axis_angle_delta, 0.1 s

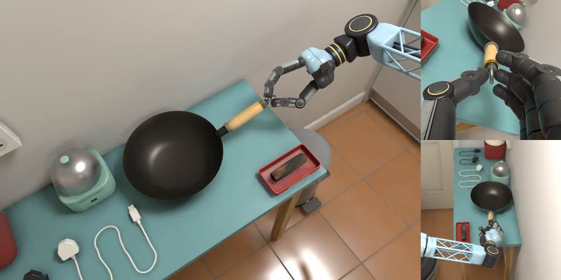R 755 104 131, -39 85 -35, 70 52 50, 7, tips 0 -15 175, 30 15 178, 0 15 177, -30 15 177. Base. Camera 189 244 894, 50 5 -86, -3 -100 -7

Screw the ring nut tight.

position: -0.1 0.1 0.0; rotation: -0.36 0.86 -0.37 10.9; gripper: 0.2; thumb: 0.0 0.3 0.1; index: 0.0 -0.4 0.0; middle: 0.0 -0.4 0.0; ring: 0.0 -0.4 0.0
